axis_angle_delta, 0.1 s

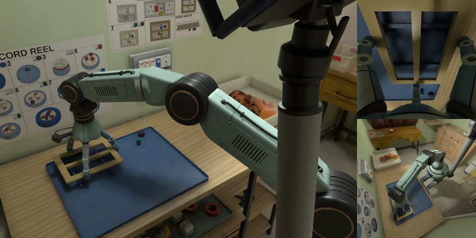R 575 302 44, 1 -1 -100, 86 -51 2, 142, tips 0 -90 142, 78 45 142, -74 42 144. Base. Camera -199 530 663, 68 -51 -53, -59 -81 1

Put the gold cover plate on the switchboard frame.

position: -0.1 -2.1 3.7; rotation: 0.46 -0.89 0.05 5.0; thumb: 0.0 1.4 0.6; index: -1.8 -1.3 0.8; middle: 1.3 -0.8 0.5
